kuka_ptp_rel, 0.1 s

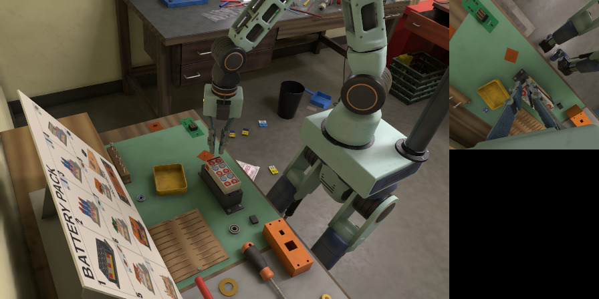R joints 60 20 36 129 -18 36 -71, 352 -162 113, 1 1 -100, -87 49 0, 13. Torso joints 371. Base. Camera 790 469 795, -44 -60 -67, -85 51 11

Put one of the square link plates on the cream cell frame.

PTP_REL {A1 -0.06, A2 0.99, A3 -3.07, A4 -0.72, A5 0.56, A6 -0.93, A7 5.45}
